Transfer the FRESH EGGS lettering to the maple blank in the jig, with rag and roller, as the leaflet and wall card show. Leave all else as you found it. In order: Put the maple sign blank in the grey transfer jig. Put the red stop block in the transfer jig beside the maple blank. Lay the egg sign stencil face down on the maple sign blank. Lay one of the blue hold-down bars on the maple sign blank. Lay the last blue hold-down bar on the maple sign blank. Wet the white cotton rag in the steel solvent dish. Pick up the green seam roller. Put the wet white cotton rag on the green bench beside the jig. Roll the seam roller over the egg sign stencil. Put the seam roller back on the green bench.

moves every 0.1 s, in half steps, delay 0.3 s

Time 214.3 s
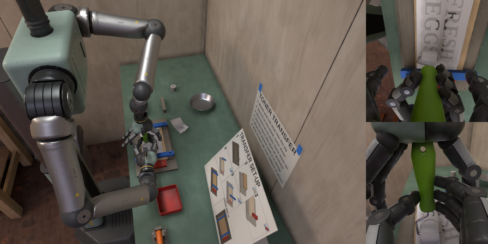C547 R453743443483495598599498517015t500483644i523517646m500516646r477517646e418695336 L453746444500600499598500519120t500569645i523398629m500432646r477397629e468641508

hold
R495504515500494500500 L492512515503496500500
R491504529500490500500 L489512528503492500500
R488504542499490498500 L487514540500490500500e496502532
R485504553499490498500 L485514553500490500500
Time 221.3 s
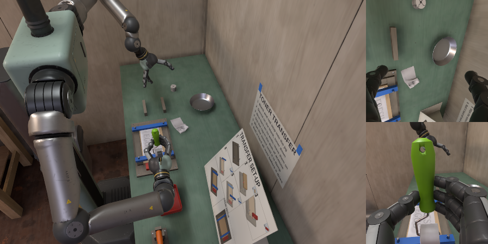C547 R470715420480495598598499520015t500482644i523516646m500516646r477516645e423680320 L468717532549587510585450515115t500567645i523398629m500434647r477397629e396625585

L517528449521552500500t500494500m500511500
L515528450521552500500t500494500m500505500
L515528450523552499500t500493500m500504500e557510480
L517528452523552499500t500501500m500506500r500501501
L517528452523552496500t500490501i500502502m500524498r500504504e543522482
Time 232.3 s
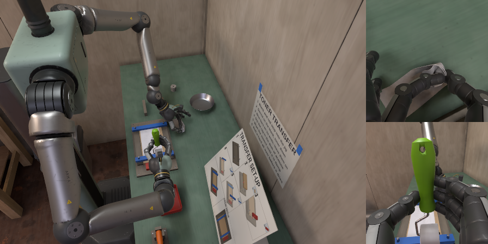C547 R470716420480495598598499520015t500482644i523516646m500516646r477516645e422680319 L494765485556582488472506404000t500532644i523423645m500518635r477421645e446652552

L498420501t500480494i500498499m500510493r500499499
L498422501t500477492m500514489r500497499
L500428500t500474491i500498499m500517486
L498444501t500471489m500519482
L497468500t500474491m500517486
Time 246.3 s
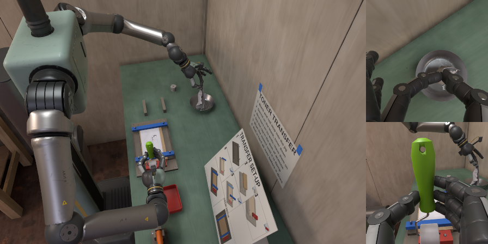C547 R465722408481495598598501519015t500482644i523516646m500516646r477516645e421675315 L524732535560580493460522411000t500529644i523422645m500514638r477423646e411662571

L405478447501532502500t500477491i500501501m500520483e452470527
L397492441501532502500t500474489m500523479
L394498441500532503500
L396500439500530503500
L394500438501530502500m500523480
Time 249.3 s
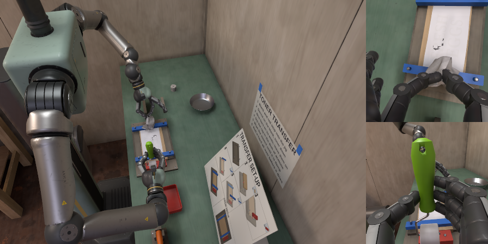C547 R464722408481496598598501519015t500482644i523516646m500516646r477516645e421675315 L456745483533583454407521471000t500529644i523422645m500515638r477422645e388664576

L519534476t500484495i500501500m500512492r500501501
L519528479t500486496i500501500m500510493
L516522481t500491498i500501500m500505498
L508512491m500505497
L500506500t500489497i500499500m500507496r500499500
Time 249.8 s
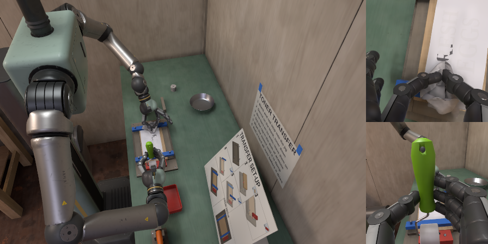C547 R465722408481495598598501519015t500482644i523516646m500516646r477516645e421675315 L463759476533583454407521471000t500529644i523424646m500514638r477423645e394677567

Lt500486496m500511493r500499499
Lt500483494m500514489
Lt500480493m500518486
Lr500499500
L500504500t500477491m500521482
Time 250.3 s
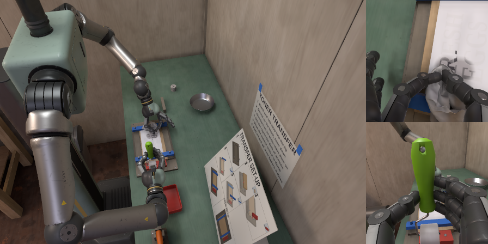C547 R464722408481495598598501519015t500482644i523516646m500516646r477516645e421675315 L464760474532583454407520471000t500528644i523423646m500514639r477423646e395678565

L503504485t500474490m500524479
L507502468
L506500455
L508502448
L512502443e530526464
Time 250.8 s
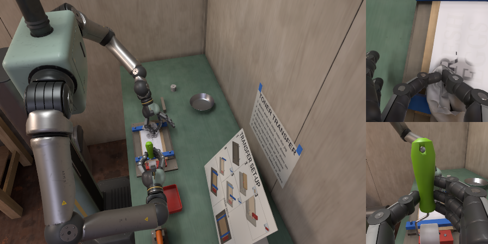C547 R464722408481495598598501519015t500482644i523516646m500516646r477516645e421675315 L465760473532583454407520471000t500528644i523423646m500514638r477422645e396679565

L510502444
L512502443
L512502443
L509502443
L504502446
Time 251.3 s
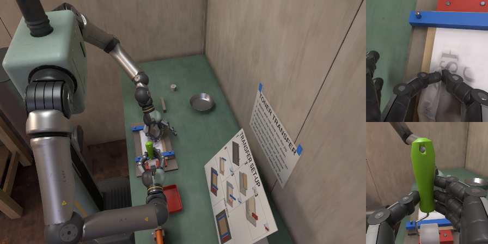C547 R464722408481495598598501519015t500482644i523516646m500516646r477516645e421675315 L468760459532583454407521471000t500528644i523423646m500514638r477422645e403685556

L490502464
L473502487
L469502516e483492520
L475502545e482480537
L483502560
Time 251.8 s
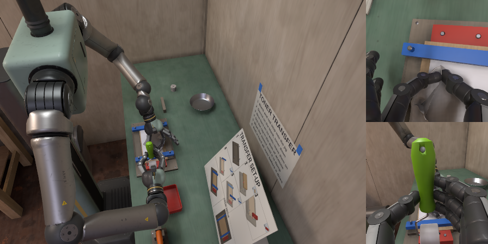C547 R465722408481495598598501519015t500482644i523516646m500516646r477516645e421675315 L470760445533583454407521471000t500528644i523423646m500514638r477422645e408692547

L485502563
L485502563
L485502563
L485502560
L484502561
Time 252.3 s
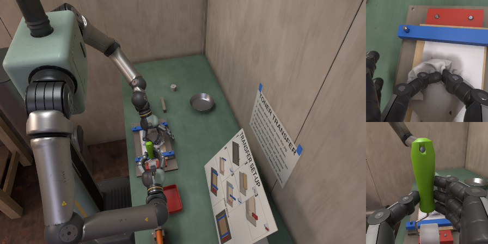C547 R464722408481495598598501519015t500482644i523516646m500516646r477516645e421675315 L464760456533583454407521471000t500528644i523423646m500514638r477422645e400686557

L483500557
L480500554
L475502524
L474502491
L484502466e510514487
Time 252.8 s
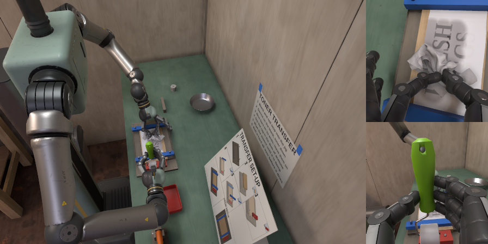C547 R464722408481495598598501519015t500482644i523516646m500516646r477516645e421675315 L461760470533583454407521470000t500528644i523423646m500514638r477422645e394679564

L500502450
L509502443
L509502445
L504502465
L500502487
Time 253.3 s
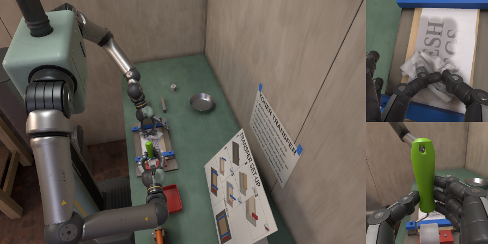C547 R464722408481495598598501519015t500482644i523516646m500516646r477516645e421675315 L458760465533583454407521471000t500528644i523423646m500514638r477422645e395682562

hold
hold
L503502476
L508502454
L512502443
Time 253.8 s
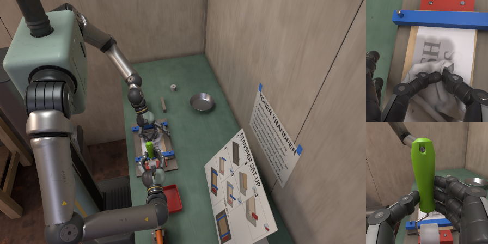C547 R464722408481495598598501519015t500482644i523516646m500516646r477516645e421675315 L459760459533583454407521471000t500528644i523423646m500514638r477422645e397685559

L509502443
L501502449e521522463
L490502461
L480502488
L472502519
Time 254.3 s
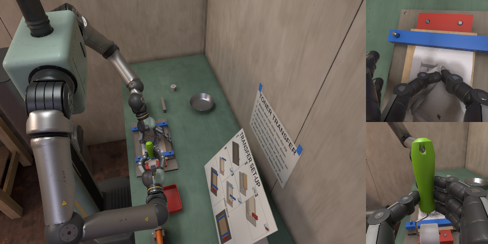C547 R465722408481495598598501519015t500482644i523516646m500516646r477516645e421675315 L462760446532583454407521471000t500528644i523423646m500514638r477422645e403692549

L475502545
L480502557
L487502561
L487502561
L485502560
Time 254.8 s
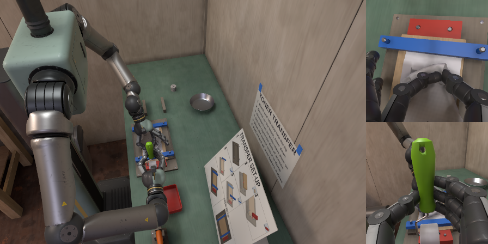C547 R464722408481495598598501519015t500482644i523516646m500516646r477516645e421675315 L458760447533583454407521471000t500528644i523423646m500514638r477422645e399691552

L485502560e481462540
L485502560
L488498560
L492478549
L499452533
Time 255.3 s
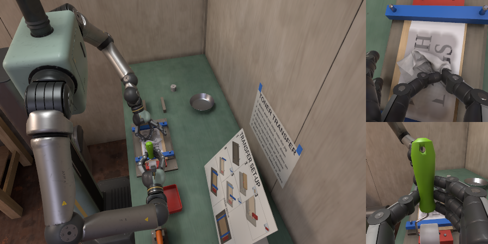C547 R464722408481495598598501519015t500482644i523516646m500516646r477516645e421675315 L454760462533583454407521470000t500528644i523423646m500514638r477422645e393682562

Rm500486494r500484494 L508424519
L516406513t500477491m500521481
L521402516496494498500t500476490m500522480
L531400527489486496500t500474490m500524479
L536404543480478496500
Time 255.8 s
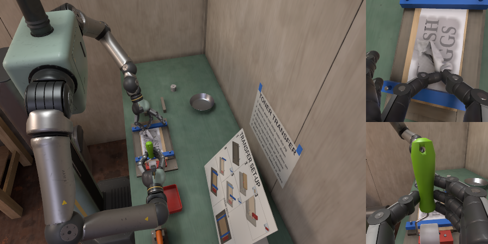C547 R464722408481495598598501519015t500482644i523516646m500515646r477516645e421675315 L454751473533583454407521470000t500528644i523423646m500514639r477422645e390672571

L541410551475472492500
L536430545477474491500
L527450535482482494500m500524478
L514472520490490498500
Lt500477491m500522481
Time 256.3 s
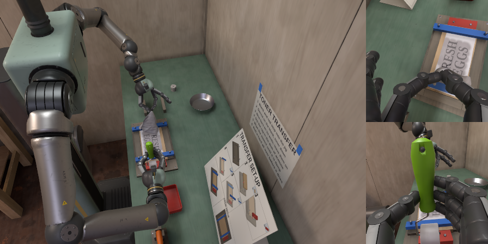C547 R464722408481495598598501519015t500482644i523516646m500515646r477516646e421675315 L464723483546574450415519451000t500528644i523423646m500514639r477422645e385654580

Lt500483494i500502501m500515488r500503501
L499500498t500489497i500503501m500508495r500504501
Lt500491498i500502500m500505497r500502501
Li500500499r500499500
Li500498499r500498499
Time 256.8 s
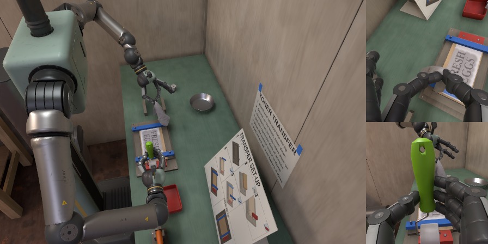C547 R465722408481495598598501519015t500482644i523516646m500515646r477516646e421675315 L467718487550570449419517444000t500528644i523423646m500514639r477423646e383651582

Lm500506496
R495500507 L502500506500496500500i500498500r500499499
R485506526 L516504525501488502500i500499500
R475512551 L533508551501476504500r500499500
R467518575 L549510576502464506500
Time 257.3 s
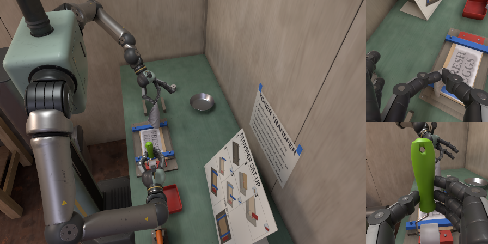C547 R464722408481495598598501519015t500482644i523516646m500515646r477516646e421675315 L467718487550570449419517444000t500528644i523424645m500513639r477424646e383651582

R459522593 L561516590502456506500e508496501
R455526599 L568530589504450507500e520514496
R457532595 L565550570504450507500e532538486
R471542574 L550576528504458507500t500489496m500509494
R480548554 L535598491502464506500t500486495m500513491
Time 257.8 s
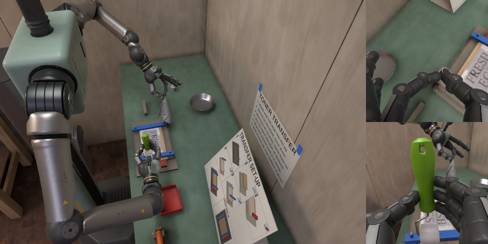C547 R458726424480495598598501520015t500482644i523516646m500515646r477516646e417683321 L478721502558573464435515426000t500528644i523423645m500513639r477423645e383649582

R487546537 L524602466503472503500t500482493m500516487
R493536522 L516592457503482503500t500479492m500519484
R495518510 L512582450503488503500t500476491m500522480
L512570450t500475490m500524478e528558450
L514564449e528548453
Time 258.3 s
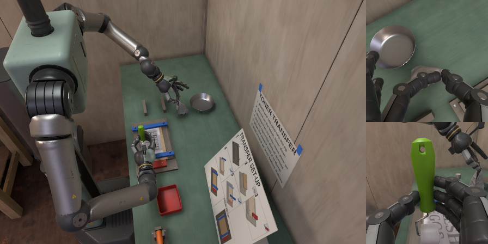C547 R450738444481495598598500519015t500482644i523516646m500515646r477516646e416694334 L492745508562578489466513407000t500528644i523423645m500514639r477423645e394671571

L515554453e525542455
L510548457t500477491m500521482e523536459
L508536467m500522481
L504518483t500483494i500502501m500516488r500502501
Lt500489497i500504501m500509495r500504501
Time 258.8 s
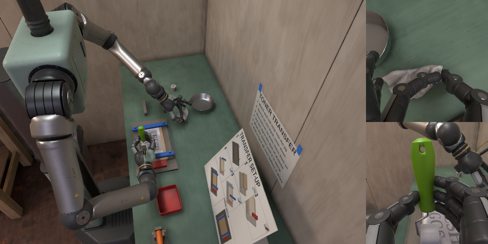C547 R450739444481495598598500520015t500482644i523516646m500515646r477516646e416694335 L497763495562578492470514406000t500528644i523423645m500514638r477423645e401684558

Lt500492498i500502501m500505497r500502501
Li500499500r500499500
Li500498499r500498499
Lr500498499
R500500500 Li500499499
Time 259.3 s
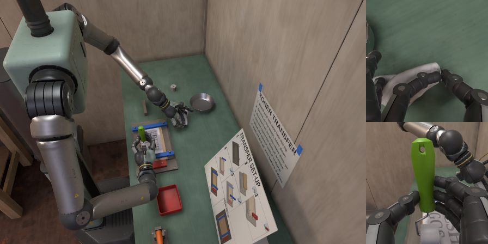C547 R450739444481495598598500520015t500482644i523516646m500515646r477516646e416694335 L498766492562578492470514406000t500528644i523426646m500514639r477426646e402686556

hold
R500498500
Li500499500
hold
hold
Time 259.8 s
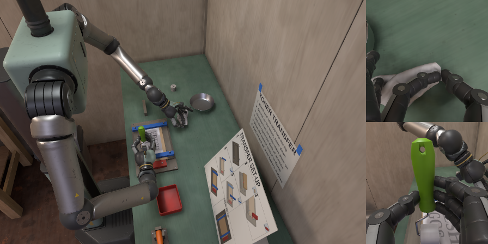C547 R450740444481495598598500520015t500482644i523516646m500515646r477516646e417694335 L498766492562578492470514406000t500528644i523423645m500513639r477423645e402686556

R497502500 Lt500495500i500498499m500499501r500497499
R497508500 Lt500513504i500488494m500468512r500487493
R497510500 Lt500530503i500486492m500436512r500483490
R497508500 Lt500539500i500483489m500432506r500483490
R497508500 L499496498t500529498i500487491m500447496r500485489
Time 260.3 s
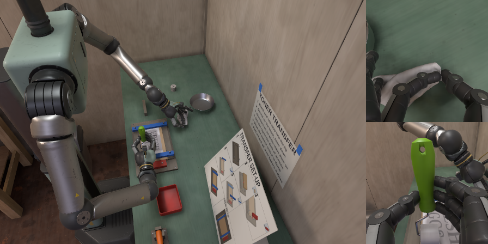C547 R450740444481495598598500519015t500482644i523516646m500515646r477516646e417694335 L498766492562578492470514406000t500528644i523422645m500513639r477422645e402686556

R497508500 Lt500520497i500489492
Lt500511498i500494495
hold
R500500500 L498498501
Lt500501500i500498498
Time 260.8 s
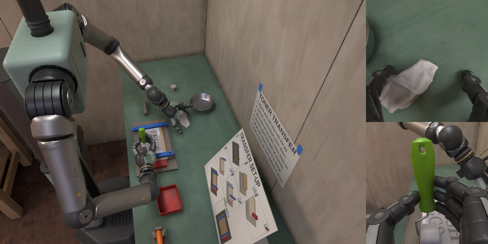C547 R450743444481495598598501520015t500482644i523516646m500515646r477516646e418695336 L498766492562578492470514406114t500567646i523399631m500435648r477399630e402686556

Lm500499500
Lt500499500
hold
hold
L486484502
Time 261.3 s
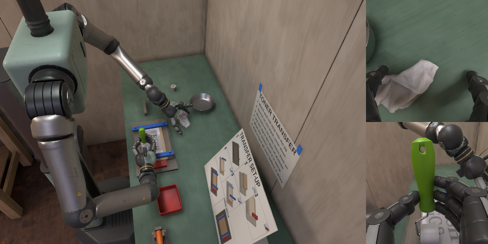C547 R450743444481495598598500520015t500482644i523516646m500515646r477516646e418695336 L498766492562578492470514406121t500570645i523399631m500432647r477398629e402686556

L473464502
L467444505
L469428503502502499500e482470534
L476422502505516496500e488460539
L486422502509530492500e494454542
